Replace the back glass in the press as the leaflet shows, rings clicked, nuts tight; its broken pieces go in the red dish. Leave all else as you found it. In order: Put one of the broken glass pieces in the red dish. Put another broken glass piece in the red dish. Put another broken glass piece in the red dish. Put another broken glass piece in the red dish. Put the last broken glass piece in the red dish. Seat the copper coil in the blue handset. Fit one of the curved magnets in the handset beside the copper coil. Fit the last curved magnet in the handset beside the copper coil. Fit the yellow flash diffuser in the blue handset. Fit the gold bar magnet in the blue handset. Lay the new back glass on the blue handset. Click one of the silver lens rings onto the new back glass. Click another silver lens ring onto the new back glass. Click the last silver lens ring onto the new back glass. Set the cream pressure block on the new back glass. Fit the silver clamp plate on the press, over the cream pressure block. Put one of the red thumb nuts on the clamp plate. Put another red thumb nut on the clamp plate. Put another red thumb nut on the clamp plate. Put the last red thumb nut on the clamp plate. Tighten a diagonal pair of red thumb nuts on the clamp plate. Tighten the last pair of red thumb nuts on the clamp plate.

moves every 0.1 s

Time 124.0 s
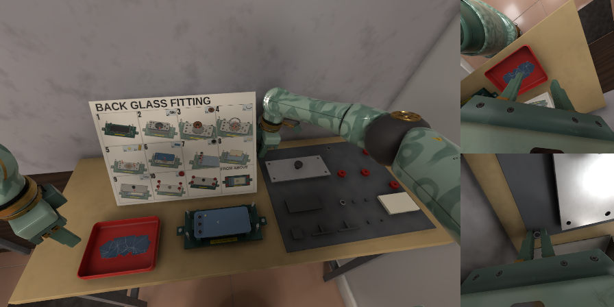C549 R526637365489599498512500401014e571560309 L413607287500600500422500562056e365557233 E493549

hold
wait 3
R500485498e509488501
R501468493
R506459480
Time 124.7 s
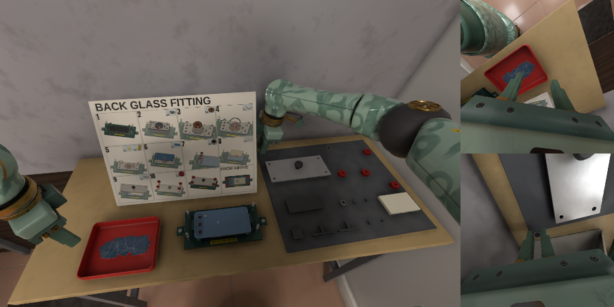C549 R527627363489599499511500401014e576555309 L413607287500600499422500562056e365557233 E493549

R510460464
R514474450
R515489441
R511497438
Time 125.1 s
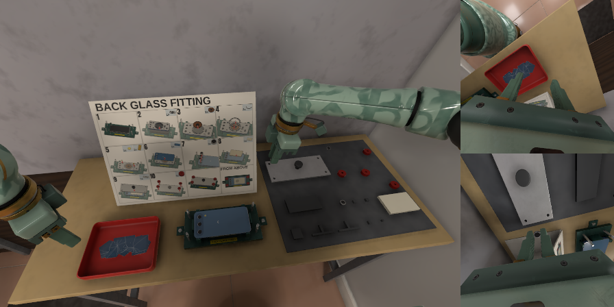C549 R532618341489599500511502401014e596547303 L413607287500600500422500562056e365557233 E493549

R503499437e527493485
R485500442
R467500450498499499500
R453501461
